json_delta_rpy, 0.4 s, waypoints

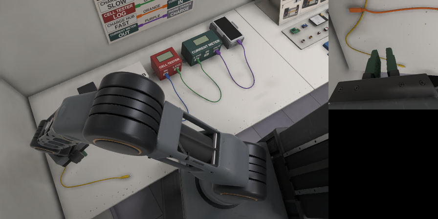R 511 -119 99, -1 0 -100, -74 -68 1, 15. Base. Camera 230 64 793, -2 -43 -90, -100 7 -1

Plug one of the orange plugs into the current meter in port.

{"arm": {"position": {"x": 34.9, "y": -20.7, "z": -0.2}, "rotation": {"roll": 0.2, "pitch": -0.4, "yaw": 34.8}}, "base": {"forward": 0.2, "left": 0.0, "turn_left": 0.0}}
